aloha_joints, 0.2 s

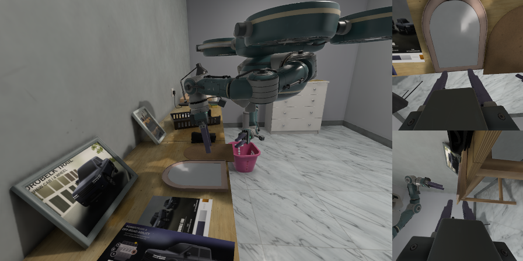R joints -35 35 -48 83 -161 -58 -107, 129 -75 15, 76 65 0, 0 0 -100, 24. L joints 78 32 -80 85 85 -101 34, 352 162 126, -16 6 -98, -32 -95 -1, 50. Torso joints 517. Camera 522 784 409, -19 -93 -32, -97 22 -5
[1.354, 0.566, -1.390, 1.489, 1.476, -1.766, 0.593, 0.63, -0.618, 0.619, -0.833, 1.450, -2.808, -1.019, -1.865, 0.30, 0.517]

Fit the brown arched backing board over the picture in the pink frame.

[1.371, 0.567, -1.379, 1.496, 1.490, -1.786, 0.599, 0.63, -0.644, 0.643, -0.822, 1.511, -2.799, -0.992, -1.881, 0.30, 0.496]
